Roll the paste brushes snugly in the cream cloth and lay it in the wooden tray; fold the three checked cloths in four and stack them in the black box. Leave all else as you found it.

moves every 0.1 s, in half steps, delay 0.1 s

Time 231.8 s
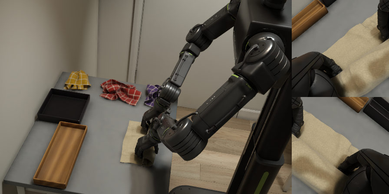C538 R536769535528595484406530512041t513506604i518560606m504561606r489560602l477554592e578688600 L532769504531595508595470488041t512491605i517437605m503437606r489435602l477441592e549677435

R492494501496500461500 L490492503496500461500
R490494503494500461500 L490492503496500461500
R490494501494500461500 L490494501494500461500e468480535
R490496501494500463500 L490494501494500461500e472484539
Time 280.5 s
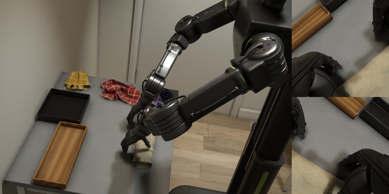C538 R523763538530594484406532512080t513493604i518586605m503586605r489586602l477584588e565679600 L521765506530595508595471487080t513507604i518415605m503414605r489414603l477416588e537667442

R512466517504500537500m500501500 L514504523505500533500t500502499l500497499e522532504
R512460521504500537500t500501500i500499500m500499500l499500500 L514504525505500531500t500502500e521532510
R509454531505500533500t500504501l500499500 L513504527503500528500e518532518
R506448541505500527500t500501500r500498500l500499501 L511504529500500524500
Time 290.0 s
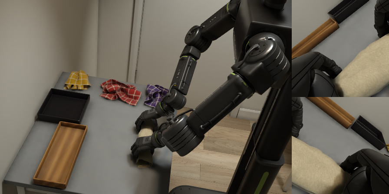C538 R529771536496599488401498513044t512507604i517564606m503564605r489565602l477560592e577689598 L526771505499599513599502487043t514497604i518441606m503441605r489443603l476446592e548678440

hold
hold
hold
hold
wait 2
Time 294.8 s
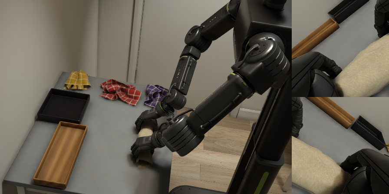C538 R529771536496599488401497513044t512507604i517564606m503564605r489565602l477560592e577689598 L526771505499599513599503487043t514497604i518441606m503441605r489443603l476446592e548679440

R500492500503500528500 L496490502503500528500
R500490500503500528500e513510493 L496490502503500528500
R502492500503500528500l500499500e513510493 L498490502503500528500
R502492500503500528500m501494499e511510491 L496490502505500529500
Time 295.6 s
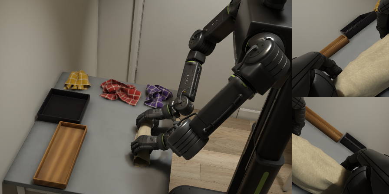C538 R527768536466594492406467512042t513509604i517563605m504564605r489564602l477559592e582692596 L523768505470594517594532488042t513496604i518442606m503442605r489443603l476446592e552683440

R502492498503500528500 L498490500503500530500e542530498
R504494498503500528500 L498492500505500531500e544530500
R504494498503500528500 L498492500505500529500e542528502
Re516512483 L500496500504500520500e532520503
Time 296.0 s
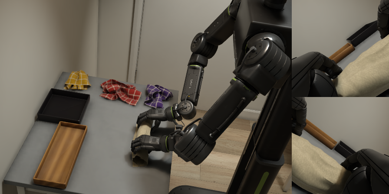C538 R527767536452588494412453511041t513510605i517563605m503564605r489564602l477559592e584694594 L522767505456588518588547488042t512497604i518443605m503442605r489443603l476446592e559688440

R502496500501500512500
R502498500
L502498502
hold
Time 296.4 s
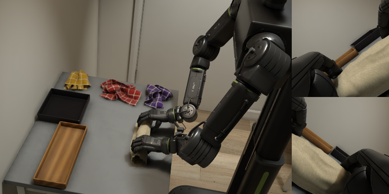C538 R527767536445583495417445511041t513510605i517564605m503564605r489564602l477559592e586696592 L522766505448583520583554489041t512497604i518443605m503442605r489443603l476446592e563690440

hold
L502498500
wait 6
R504498500t501516498i500492499m500495499
R506498501500500498500t500510499i500497499m500498499r500501500l500505500e510502505
R508498499500500496500t500501500i501505500m500505500r500506500l500510500
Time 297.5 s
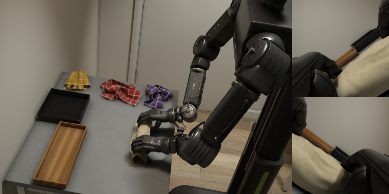C538 R527767536445583495417445511041t513510605i517564605m503564605r489564602l477559592e586696592 L522766505448583520583554489041t512497604i518443605m503442605r489443603l476446592e563690440

Ri501504500m500503500r500504500l501508500
R506496499498500496500t500495500i501509500m500509500r500508500l500512500
R504498500499500494500t500498500i500503500m500503500r500502500l500504500
R500500502497500486500t500494500i500506500m500506500r500506500l500504500
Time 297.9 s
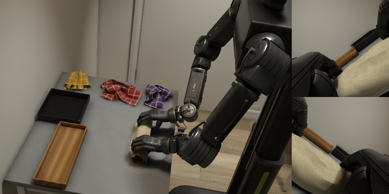C538 R528766536447584494416447511050t513508605i518571605m503571605r489571602l477573592e588696593 L522766505448583520583555489041t513497604i518443605m503442605r489443603l476446592e563690440

R494502503498500478500t500498500i500502500m500502500r500502500l500502499
R490502503497500470500t500495500i500504500m500504500r500504500l500506498
R488504503495500465500t500497500
R490504501495500465500t500496500i500503500m500503500r500504500l500506498
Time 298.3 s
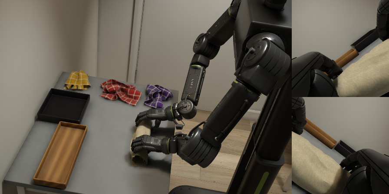C538 R527767536457590494410458511059t513504605i518575605m503575605r489575602l477574592e587695595 L522766505448583520583555489041t513497605i518443605m503442605r489443603l476446592e563690440

R490506501495500465500t500499500i500501500m500501500r500501500l499503499
R494506499495500467500
R496506500495500469500t500502500i500498500m500498500r500498500l500499500
R498508500495500471500t500503500m500499500r500494500l500495501
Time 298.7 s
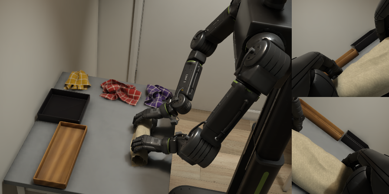C538 R526769536475596491404476513062t513502605i518577605m503577605r489577602l477578591e584693597 L522766505448583520583555489041t513497605i518443605m503442605r489443603l476446592e563690440

R498508500495500471500t500508500i500496500m500498499e474486503
R498508500497500474500t500499500i499500500m501500500r500499500l500499501e472484503
R498504500497500474500t500504500i500497500m500498500r500497500l500497500
R502502500t500508500i500495500m500496500r500496500l500496500
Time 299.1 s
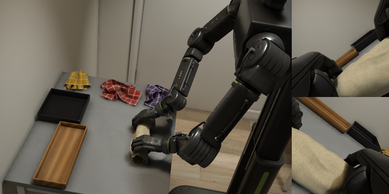C538 R526770536490599489401491513056t513505605i517574605m503575605r489572602l477574592e580691598 L522766505448583520583555489041t513497605i518443605m503442605r489443603l476446592e563690440

R504500500t500512499i500493500m500495500
R506500501t500511499i500493500m500495500r500496500l500497500
R508500501t500510498i500493499m500494499r500495500l500495500
R510500499t500509498i500493499m500493499r500493500l500493500
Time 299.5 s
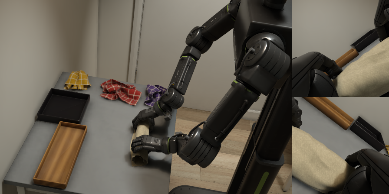C538 R526770536496599488401497513038t513517604i518566605m503569605r489567602l477569592e578690598 L522766505448583520583555489041t513497605i518443605m503442605r489443603l476446592e563690440

R510500499i500493500m500493500r500493500l500494500
R510500499t501506499i500494500m500495500l500495500
R510500499t501506499i500494499m500496500r500496500l500496500
R510500499t501507499i500494499m500497500r500496500l500496500
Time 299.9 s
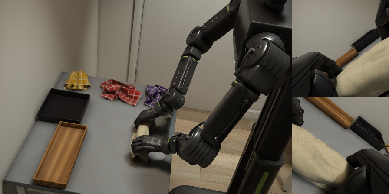C538 R527771536496599488401498513027t513521603i518561605m503562605r489560602l477562592e579690598 L522766505448583520583555489041t513497604i518443605m503443605r489443603l476446592e563690440

R510500499m500497500
Rt500503500r500497500l500497500 Lt501481498i499510498m500505499l500502500
R504498498t499499501r500497500l500497500 Lt501483498i499511498m500506499l500504500
Rt499498501i500499500m500499500 Lm500507499l500505500
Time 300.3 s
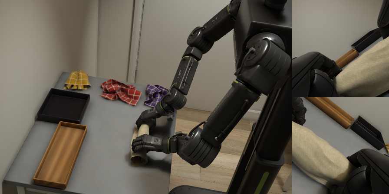C538 R529771536496599488401497513018t514526603i518557605m503558605r489556602l476557592e580690598 L522766505448583520583555489031t512488604i518445605m503444605r489444602l476447592e563690440

Ri500498500m500499500r500498500l501498500 Lt502484497i500512497
Ri500499500r500498500 Lt502484497i500513497m501508498l501503500
Rt500504500i500497500m500498500l500499500 Lt502483497
R502500500t501507498i500495499m500497499r500498499l500499500 Ll501502500
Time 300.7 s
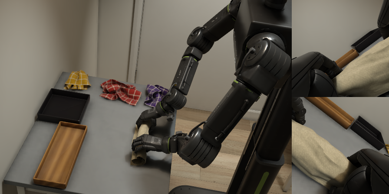C538 R529771536496599488401497513019t513525603i518556605m503557605r489554603l477555592e580690598 L522765505448583520583555489028t512487604i518446606m503445606r490445602l477452592e563690440

R502500500t501508498i500495499m500497500r500498499l500498500 Li499513496m500508498l500502500
Rt500507498i500494499m500497500r500497500
hold
Rl500498500 Lt501483497i498513496m500508497l500502499
Rt500507498m500498499r501497499
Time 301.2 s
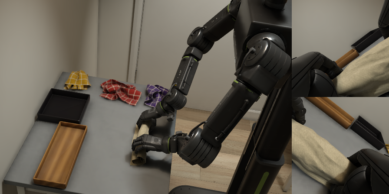C538 R529771536496599488401498513014t514528603i518555605m503554605r489553603l477553592e580690598 L522765505448583520583555489028t512487604i519447606m503446606r490445602l476454592e563690440

Rt500508498i499494498
hold
Rm500498500
Ri500494499r500497499 Li500513496
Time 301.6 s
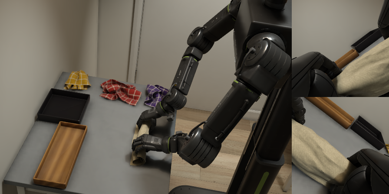C538 R529771536496599488401498513014t514527603i517554605m503554604r489553603l477552592e580690598 L522765506448583520583555489028t512487604i517447606m503446606r490445602l476455591e563690440

Lt502482497
Rr500496499l500499500
Rm500497499l500498500 Lm500508497
Rt500509497i500493498
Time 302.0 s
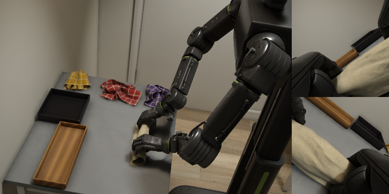C538 R529771536496599488401498513014t514527603i517554605m503554605r489552603l476552592e580690598 L522765505448583520583555489028t512487604i519447606m503446606r490445602l476455591e563690440

Lt502483498i499512497m500507498l500499501
L502504498498498496500t501488499i499504499m501501499r500498500l499492501
L502504498497498492500t501494500i499494499m501494499r500495500l500487501e507502493
L504502498497498490500t501498500i500490499m500491499r500492500l500484500
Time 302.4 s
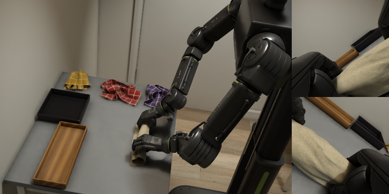C538 R529771536496599488401498513013t515527603i518553605m503553605r489552603l476550592e580690598 L522765505449584519584553489029t512487605i519446607m503445606r490443602l476450592e563690440

L504500498499500490500t500496500i499493499m500494499r500495500l501491499
R502498500500500500500t499509498 L504498498499500492500t500502500i499491499m500492500r500493500l501490499
L504498498497500488500t500502500i499496500m500497500r500497500
L502500500496500480500t500506500i500495500m500495500r500494500l500492500
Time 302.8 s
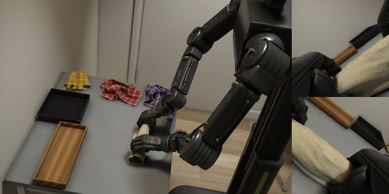C538 R529771536496599488401498513012t514528604i518553605m503552605r489551603l476550592e580690599 L522766505454587518587549489037t512485605i517435605m504435605r489435602l477435592e563690438

Rr500497499 L500504500497500472500t500504500i500498500r500497500l500496500
Rt500510497 L498506502497500468500t500506500i500495500m500495500r500495500l501497500
Rm500498500l501499500 L498510502495500467500t500504500i500497500l500497500
L498512500495500467500t500505500i500495500m500495500r500495500l501496500
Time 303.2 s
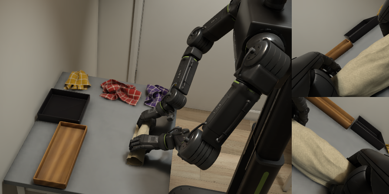C538 R529771536496599488401498513012t514527604i518553605m503552605r489550603l476550592e580690599 L523767505465592517592537488046t512490605i517431605m503431605r489431603l477430592e562688436

L498514502495500467500e474482501
Ri500493498m500497499 L498516502495500465500
L496518502495500465500l500499500
L496518500495500465500
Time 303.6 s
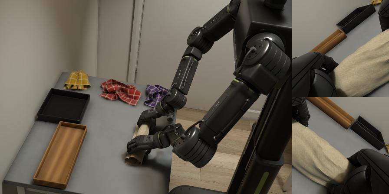C538 R529771536496599488401498513012t514527604i518553605m503552605r489550602l477549592e580690599 L522770505484598514598518488055t512495605i517427605m503426605r489426603l478426592e558685436

L496512500497500472500
Rr501497500 L498506500498500480500
hold
hold
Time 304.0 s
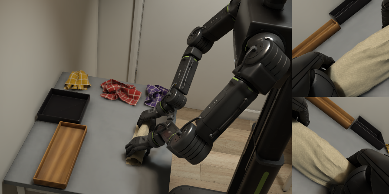C538 R529771536496599488401498513012t514527604i518552605m503552605r489550603l477549592e580690599 L522772505499599512599503487056t512495605i517427605m503426605r489426602l477425592e555683437

Lt500499500i500501500m500501500r500504500l500504500
Lt500494500i500504500m500502500r500506500l500505500
Lt500499500i500501500m500501500r500503500l499502500
Lt500495500i500503500m500502500r500504500l499502499
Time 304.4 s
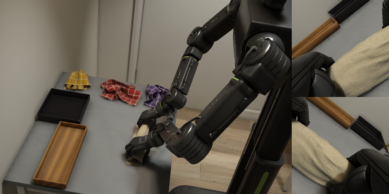C538 R529771536496599488401498513012t514527604i518552605m503551605r489549603l477549592e580690599 L522772505500599512599502487051t512492605i517429605m503427605r489430603l478431593e554683437

Lt500499500m500502500r500500499l499495498
L504500500t500498500m500501500r500503500l499501498
Lt500493499i500504500m500503500r500503500l500502499
Lt501488499i500507500m500504500r500504500l500504500
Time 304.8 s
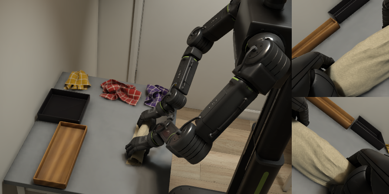C538 R529771536496599488401498513012t514527604i518552605m503551605r489549603l477549592e580690599 L522772505500599512599502487048t512490605i517431605m503429605r490432602l477431592e554683437

Lt501491499m500504500r500503500l500503500
Lt500493499i500506499m500505499r500505500l500505500
Lt500497500m500505500r500506500l500506500
L504500500t500499500i500502500r500504500l500504500
